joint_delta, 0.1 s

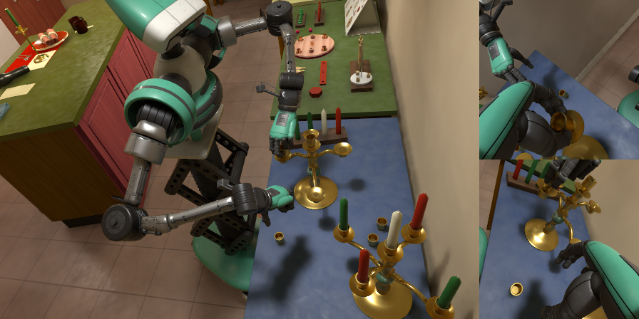R joints -29 55 28 125 88 -74 -47, 321 -310 206, 0 0 -100, 49 87 0, 70, tips 15 4 125, 24 89 126, 6 89 125, -10 40 66, -21 39 59. L joints 93 26 -100 109 105 -49 -30, 315 -86 247, -1 3 -100, 28 96 3, 23, tips 16 -28 124, 24 -66 125, 6 -66 124, -10 -40 58, -21 -40 53. Torso joints 342. Base. Camera 503 -862 1022, -29 65 -70, 96 20 -22

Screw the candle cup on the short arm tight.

R499499503501501499499500t500500500i500500500m500500500r500500500l499500499 L439427566371615308171485t500489497i499505499m500505499r499499499l500499499 B500500500
